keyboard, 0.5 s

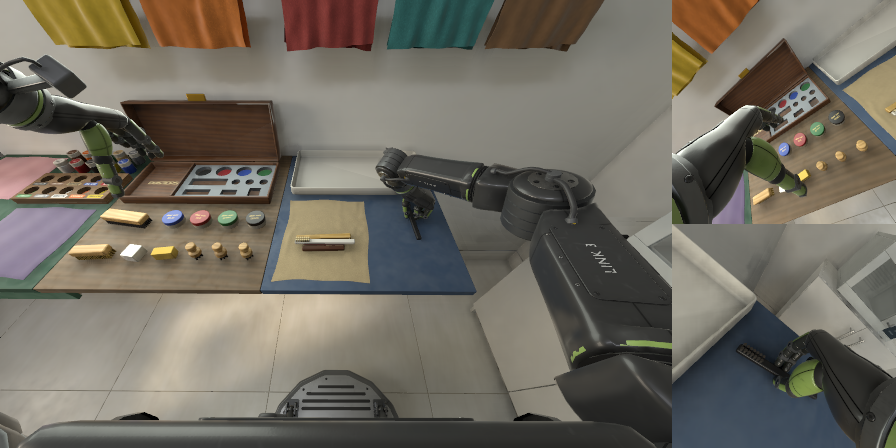R 241 513 489, 0 100 0, 100 0 6, 12, tips 15 34 125, 24 61 125, 6 60 126, -10 40 66, -21 39 59. L -359 240 341, 0 100 0, 0 0 -100, 96, tips 15 12 123, 21 -106 124, 4 -106 125, -13 -107 122, -28 -104 102. Base. Head 0 49. Camera 1329, 0 75 66, 100 0 0

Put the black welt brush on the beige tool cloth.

R> x12 thumb 1 12 -4 index -1 -3 -1 middle 0 -3 -2 ring 0 0 -2 little 0 0 -2
